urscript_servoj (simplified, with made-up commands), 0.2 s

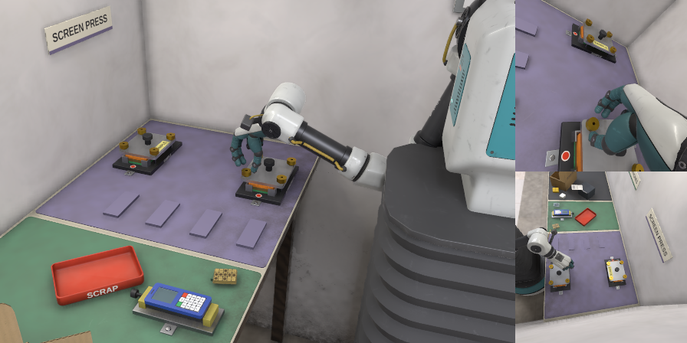R joints 10 -1 104 -20 -82 29, 477 -280 72, 0 0 -100, 85 -53 0, 33, tips 15 23 124, 24 71 125, 7 71 125, -10 40 64, -22 40 57. Torso joints 406. Base. Camera 197 781 687, 20 -84 -50, -97 -25 4
servoj([0.1801, -0.0140, 1.8150, -0.3410, -1.4232, 0.5101])
rq_move(168)
set_thumb([0.015, 0.023, 0.124])
set_index([0.024, 0.071, 0.125])
set_middle([0.007, 0.071, 0.125])
set_ring([-0.010, 0.040, 0.064])
set_little([-0.022, 0.040, 0.057])
set_torso([0.406])
set_base([0.000, 0.000, 0.0000])

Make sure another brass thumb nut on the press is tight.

servoj([0.1371, 0.0878, 1.9511, -0.2278, -1.5105, 0.4745])
rq_move(169)
set_middle([0.006, 0.070, 0.125])
set_ring([-0.010, 0.040, 0.066])
set_little([-0.022, 0.040, 0.059])
set_base([0.000, 0.000, -0.0004])
